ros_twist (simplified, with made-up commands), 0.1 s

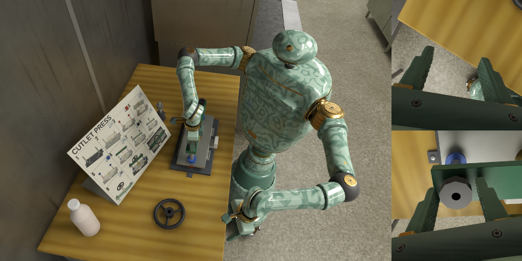R 475 -70 1123, 0 0 -100, -57 -82 0, 49. L 585 319 1119, 32 -14 -94, -42 -91 -1, 58. Base. Camera 898 514 2051, -39 -52 -76, -82 57 3

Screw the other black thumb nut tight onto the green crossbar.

right_twist: {linear: {x: 0.007, y: -0.003, z: 0.003}, angular: {x: 0.06, y: 0.01, z: 1.93}}
right_gripper: {position: 0.049}
left_twist: {linear: {x: 0.000, y: 0.000, z: 0.000}, angular: {x: 0.00, y: 0.00, z: 0.00}}
left_gripper: {position: 0.058}
cmd_vel: {linear: {x: 0.000, y: 0.000}, angular: {z: 0.00}}
